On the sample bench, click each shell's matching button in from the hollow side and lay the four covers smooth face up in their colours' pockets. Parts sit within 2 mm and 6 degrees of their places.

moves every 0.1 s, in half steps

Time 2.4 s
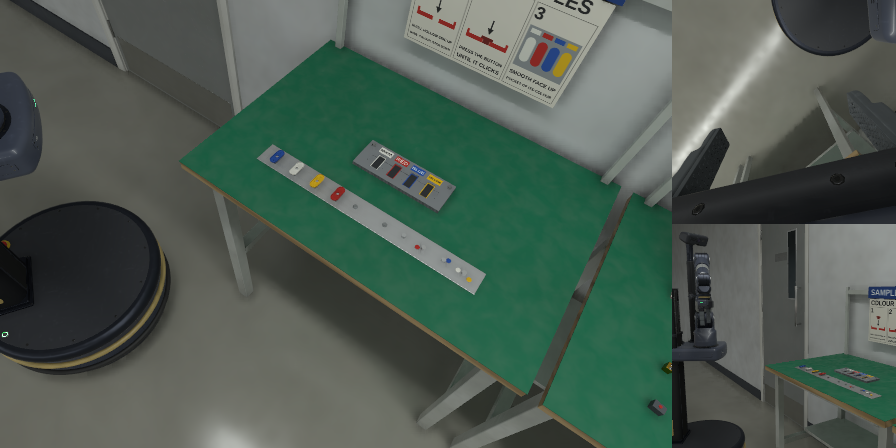C557 R362648370500600501463500593110e312556430

hold
B500498501
B501494503
B502488505
B503482508
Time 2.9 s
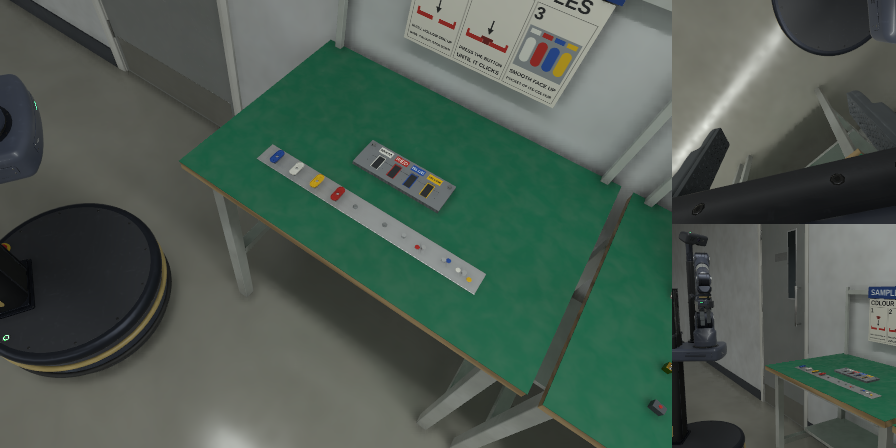C557 R364648368500600500461500592110e314556428

B504476511
B506470513
B507464515
B507459518
B508454520
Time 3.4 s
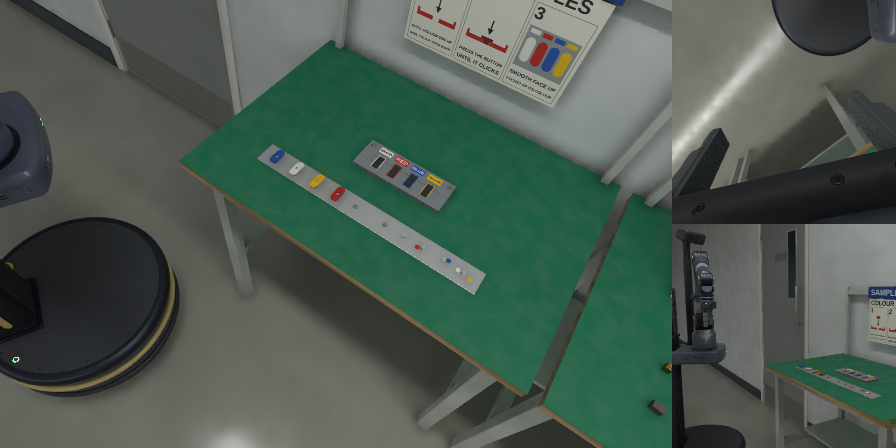C557 R378648356500600500456500590110e323556414

B509450522
B510446524
B511443526
B512438528
B512436528
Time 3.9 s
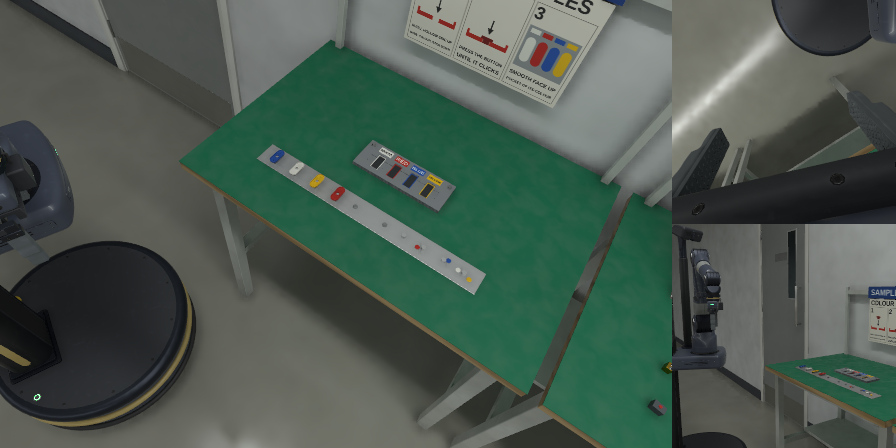C557 R402648337500600500448500585110e341556391

B513432530
B513431531
B514429531
B514429531
B514429532
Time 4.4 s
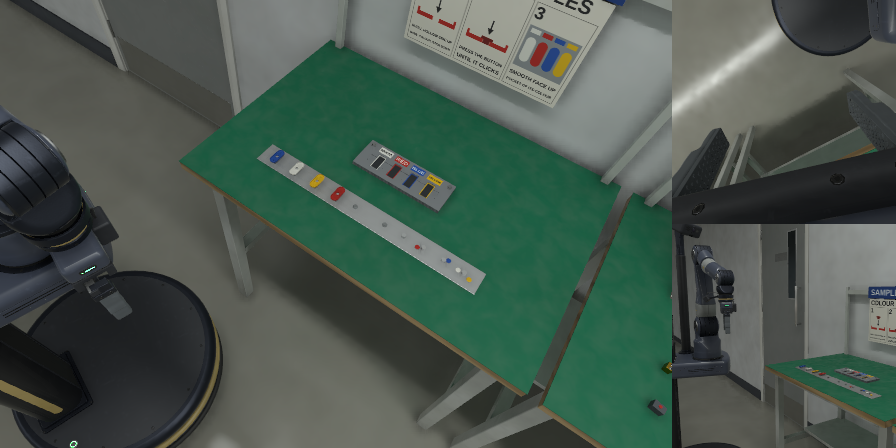C557 R434648318500600501438500578110e366556364

B514428533
B513429531
B513430531
B513433530
B513435529
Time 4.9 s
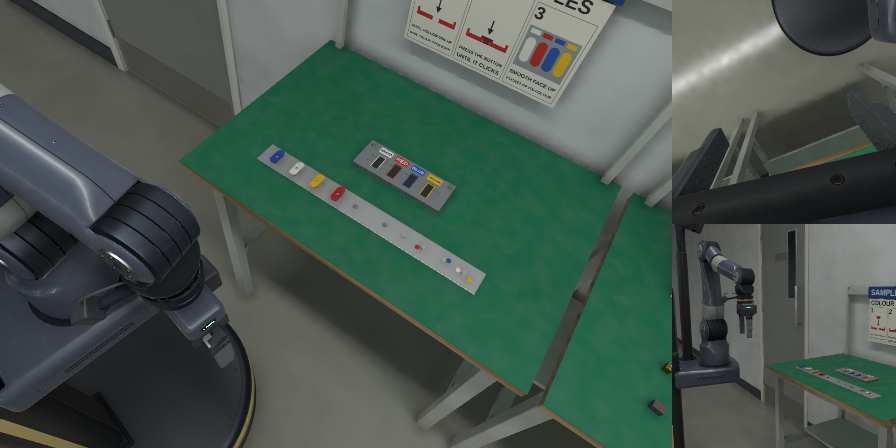C557 R467648302500600501429500571110e395556340

B512436528
B511439527
B510445525
B510447524
B509453521
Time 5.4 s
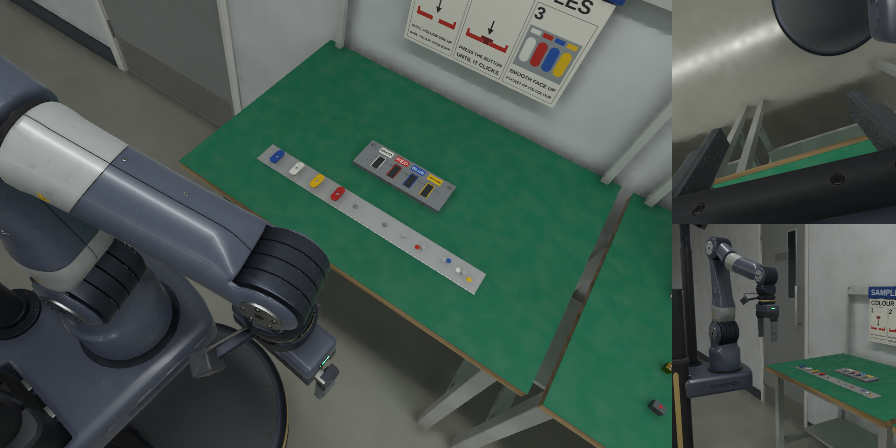C557 R496648293500600501423499563110e421556323

B508457519
B507462517
B506468514
B505473511
B503479509
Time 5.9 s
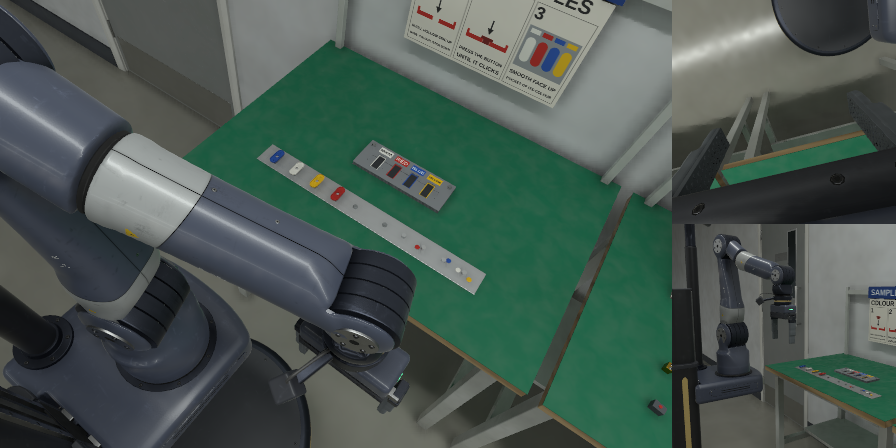C557 R513648289500600501419500559110e438556314

B502485507
B502492504
hold
hold
hold
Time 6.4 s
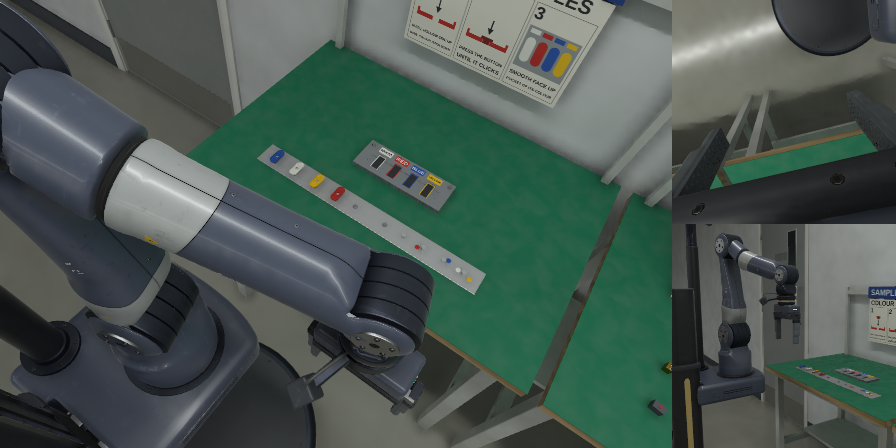C557 R516648288500600501419500558110e442556312

hold
R507508514500490500460
R516520532500480500460
R528536557500464500460
R539548578500450500460
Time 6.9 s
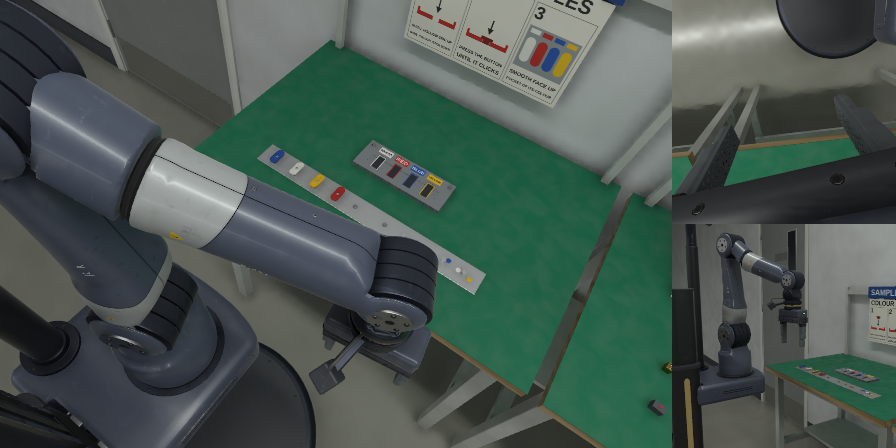C557 R520654297500600500408500540085e445556311

R546554592500440500460
R547556594500438500460
R547558597501436498460
R547560599503436499460
R545558598503436499466
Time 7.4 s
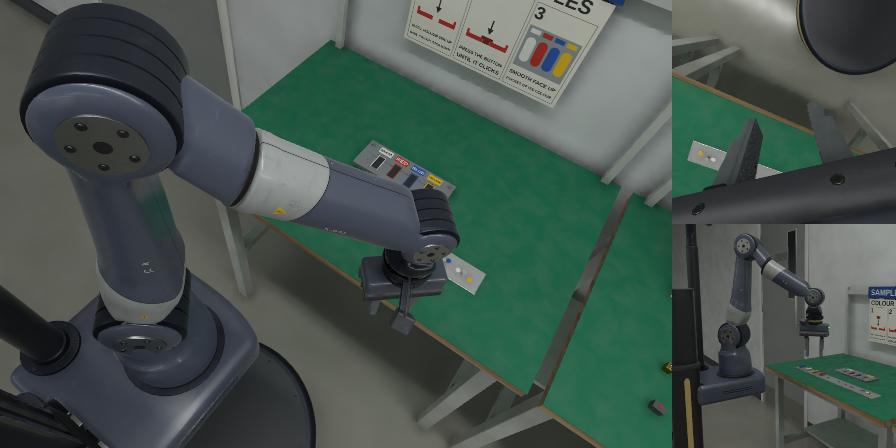C557 R532669323499600500401499483040e464558313

R547558597501436498500
R548560600501436498500
R546558596501438498500
R547558597500436500500
R546558596502438501500
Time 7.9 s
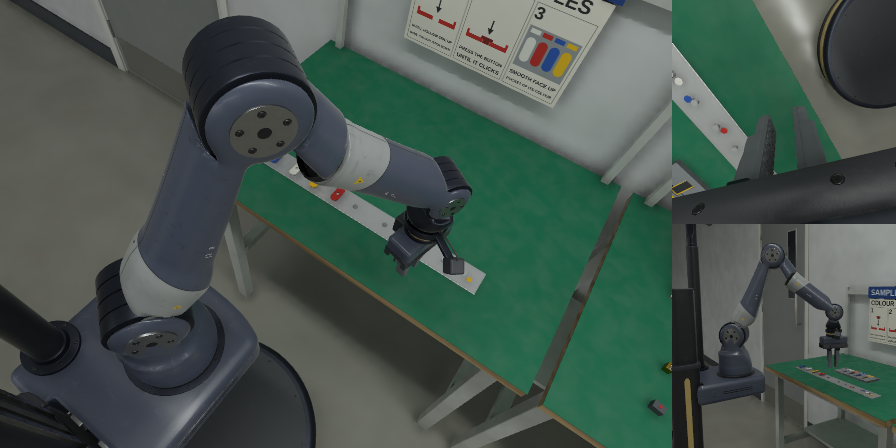C557 R545685349499600499428499430019e486567326

R547560597503436499500
R545556594501438498500
R538548579501446498500
R530538563503456499500
R520524538503472499500
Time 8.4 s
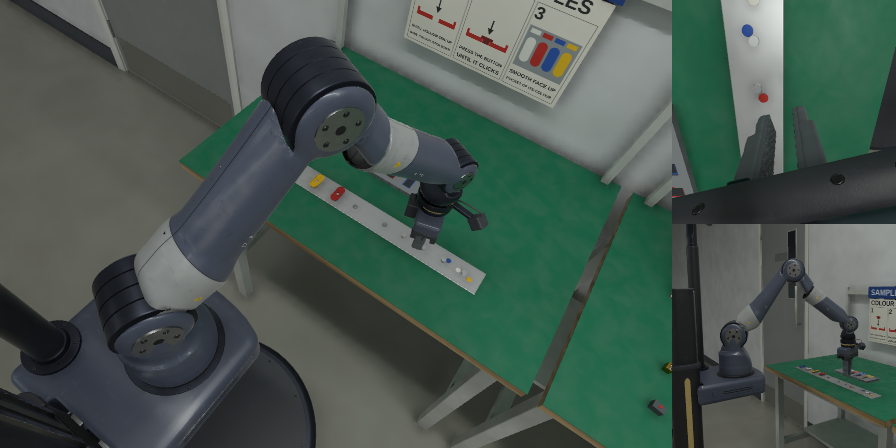C557 R555699371499600499470499405019e500581340

R510512520501486498500
hold
hold
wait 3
R499498497
hold
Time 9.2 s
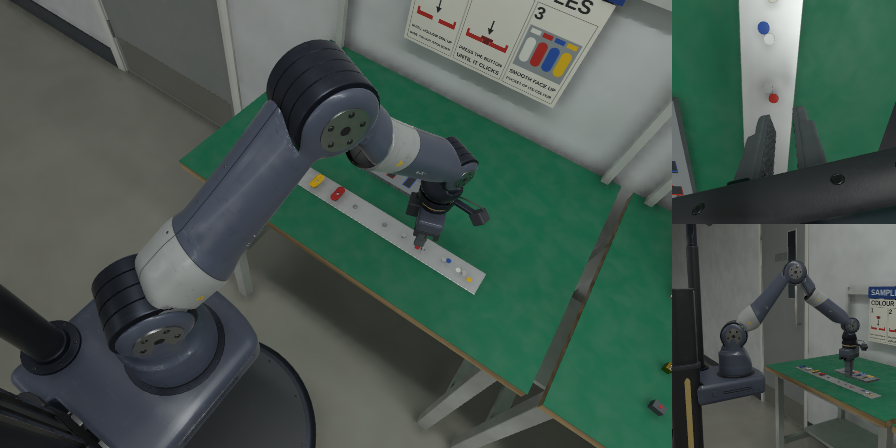C557 R556700372500600500473500404019e502583342

hold
R500512500
R501524503
R503534508
R504534511
R503524508
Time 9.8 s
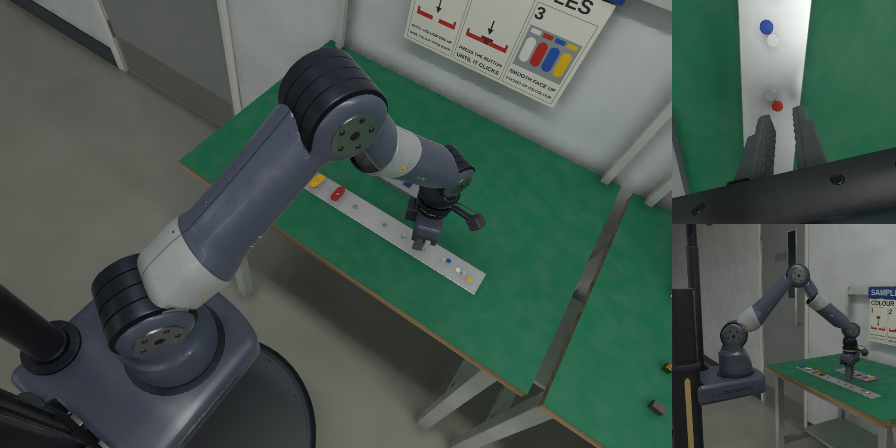C557 R557707373500600499473499404019e505587344

R502508505
R501500503
hold
hold
R498506499
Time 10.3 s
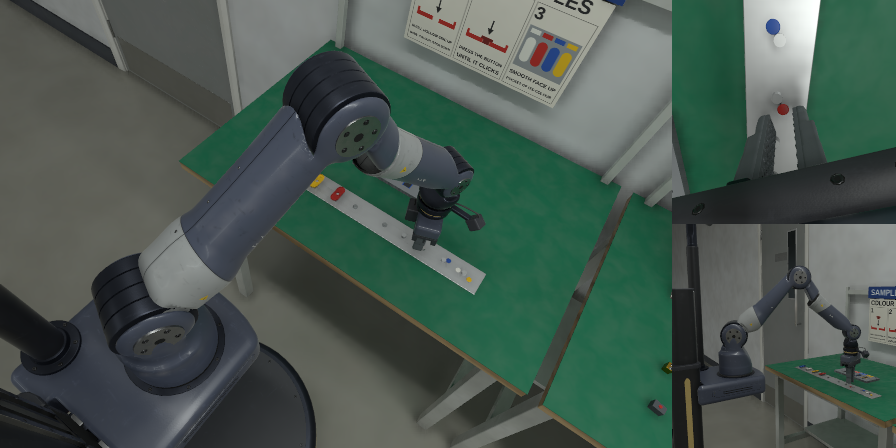C557 R557708374500600500473500404019e506588345

R498512499
R500518500
R500520500
R500516500
R500508500
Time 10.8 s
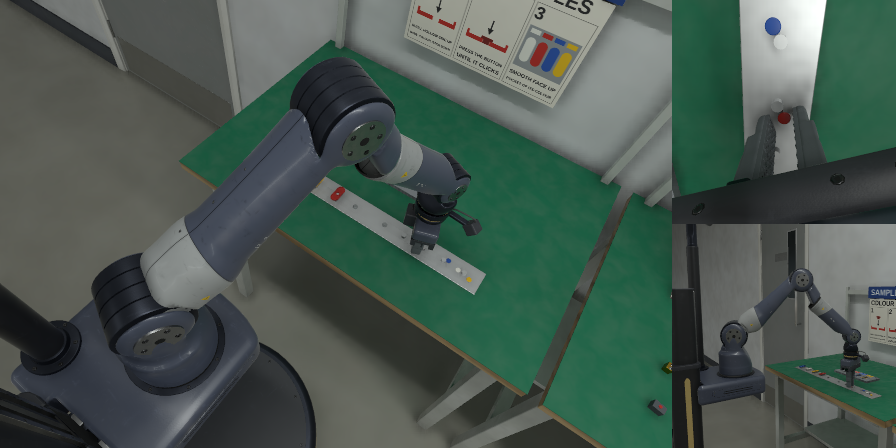C557 R557713375500600500473500404019e507591346

R498502499
hold
hold
R498498499500498500490
hold
hold
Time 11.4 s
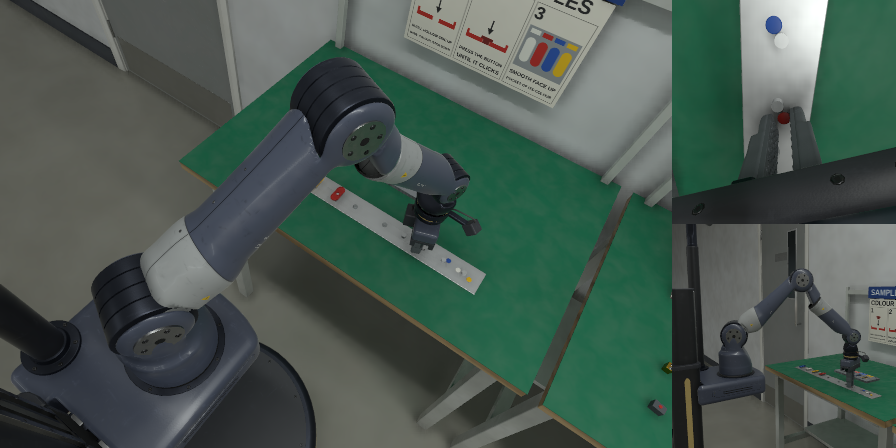C557 R557713375500600499474500403011e508591346

hold
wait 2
R498490499
R494480504500502500500
R477468516500506500500
R457460531500510500500
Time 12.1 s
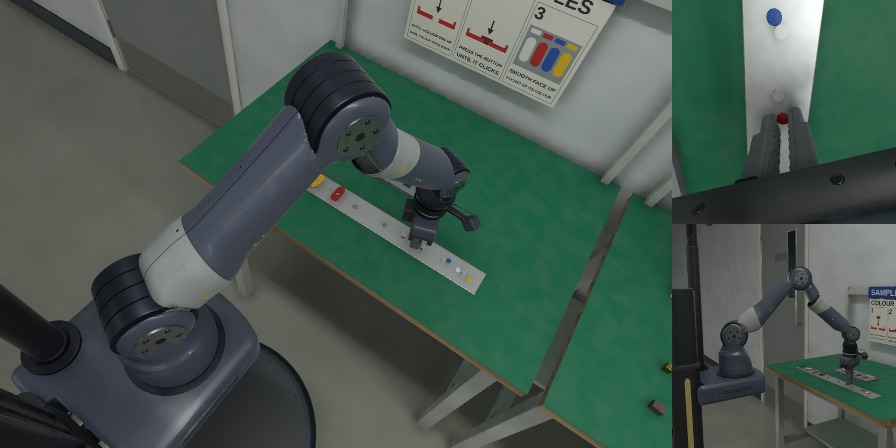C557 R555709376500600499472499404011e505588346

R433464548500514500500
R416474562502518501500
R406486569502522501500
R403496572500522500500
R403502572500522500500
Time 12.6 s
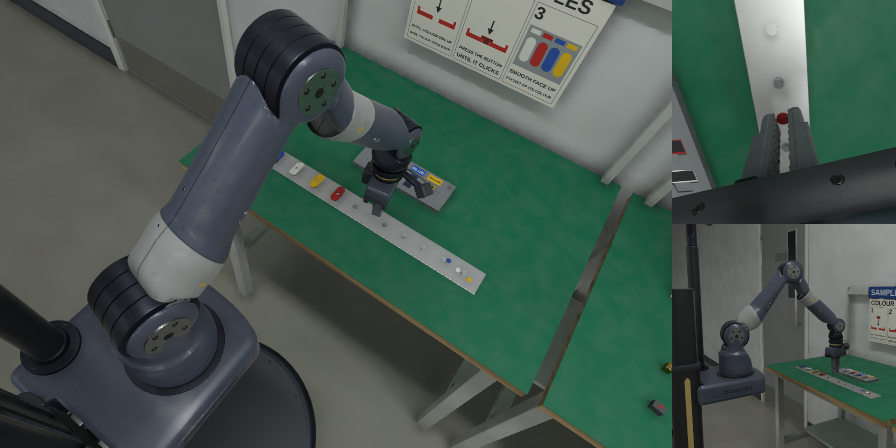C557 R533703393500600499456500410011e491582354

R406504569502522501500
R423506557502518501500
R437508546500514500500
R461508526500508500500
R481506513502504501500
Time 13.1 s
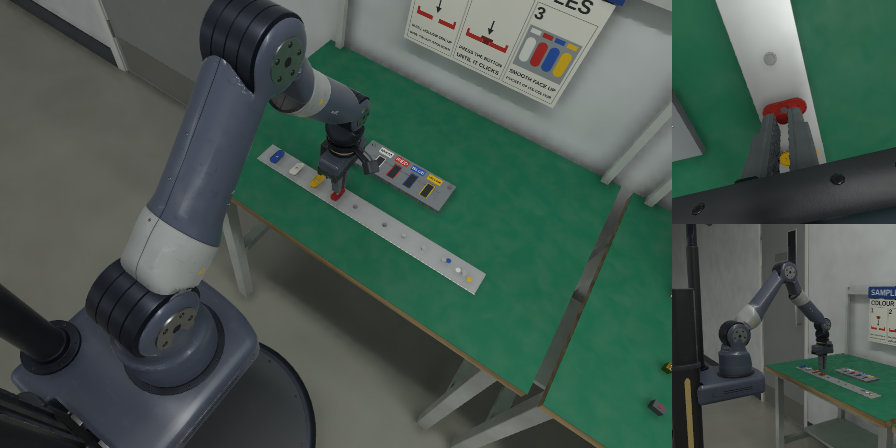C557 R514705407501600499443500418011e482582362

hold
hold
hold
hold
R501504498
R501512498
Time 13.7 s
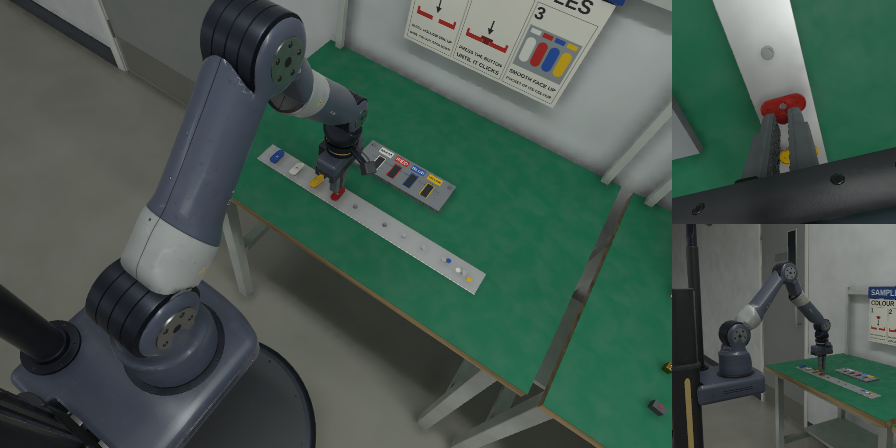C557 R513707408500600500442500418011e482582363

R502518496
R502520496
R500514496
hold
R501500498
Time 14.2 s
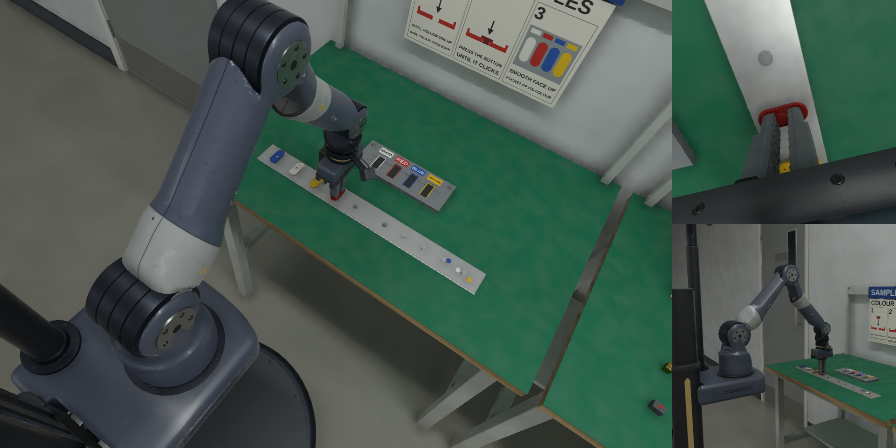C557 R514710407500600500442500418011e484585364

R501500498500500500506
hold
hold
R498498499
hold
hold
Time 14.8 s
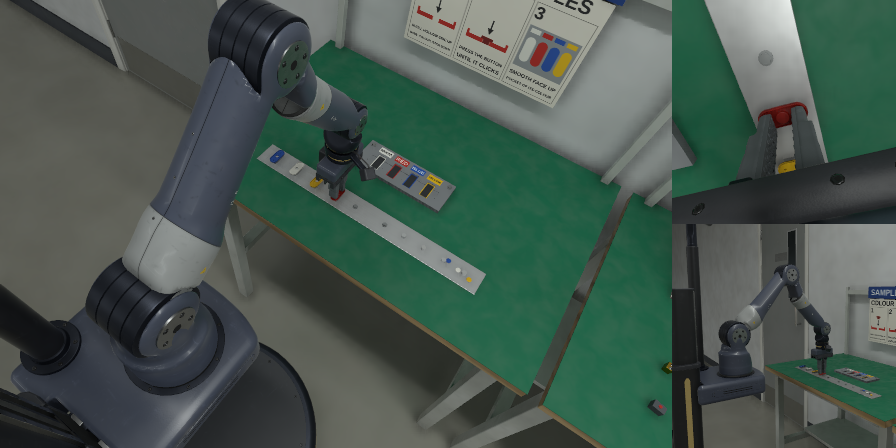C557 R514710407500600500442500418017e484585365

hold
R501494498
R501490498
R502492496
R502496496
hold
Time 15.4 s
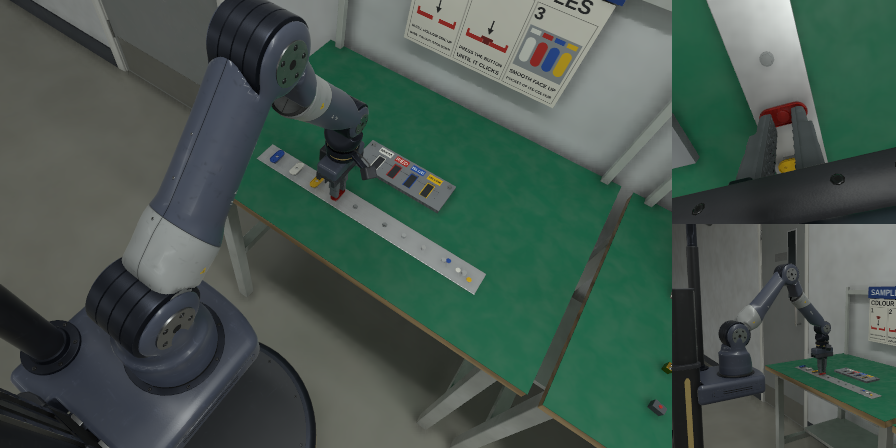C557 R514709407500600500442500418017e483584364

R501498498500500500483
hold
hold
hold
hold
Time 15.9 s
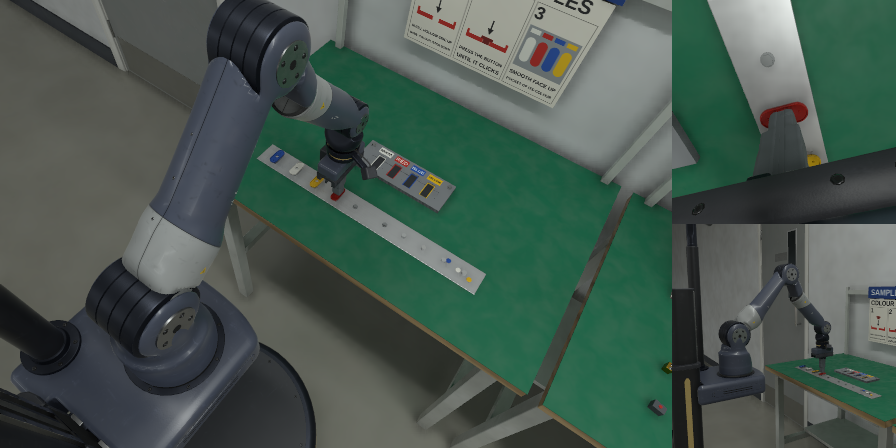C557 R514709407500600500442500418000e483584364

hold
R501502498
R501504498
R498506499
R498506499
R499506497
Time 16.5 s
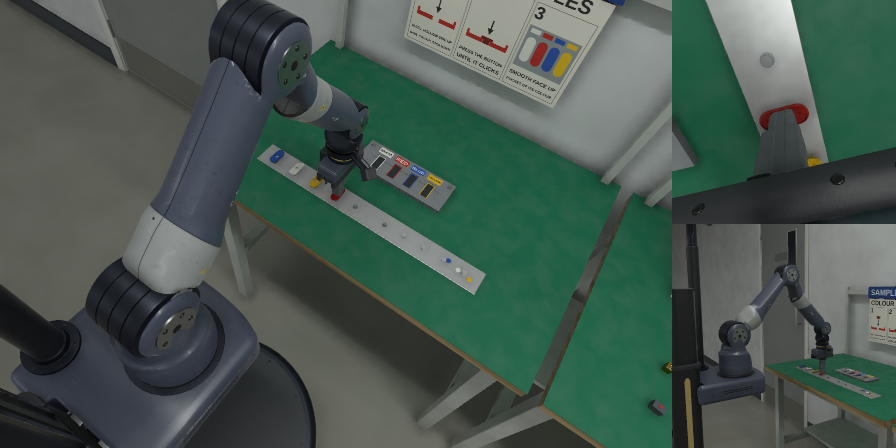C557 R514710407500600500442500418000e484585364

R501506498
hold
hold
R502498496
R509490491
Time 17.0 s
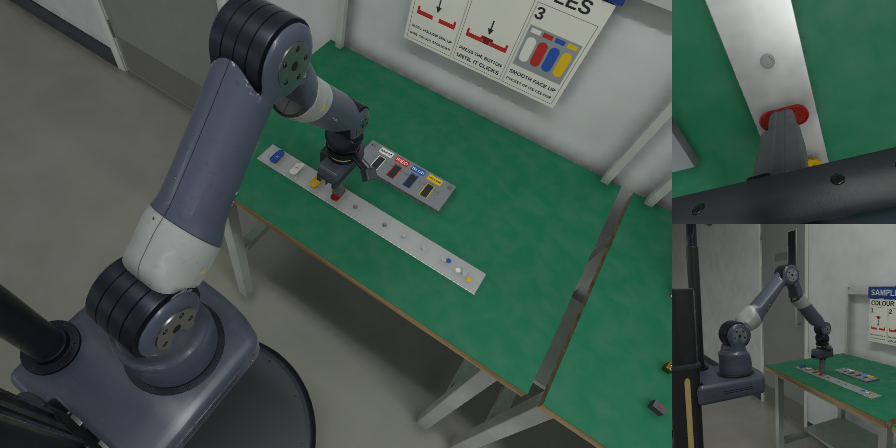C557 R514710407500600500442500418000e484585364

R528480478
R551474462500500500519
R571478447
R584484438
R590492434
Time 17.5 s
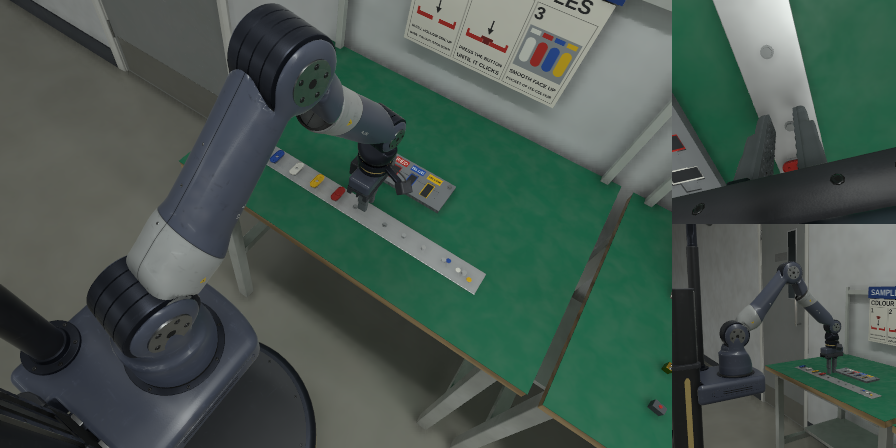C557 R532705394500600500442500418019e490583356

R591496432
R592500430
R590500434
R592502435
R591502432
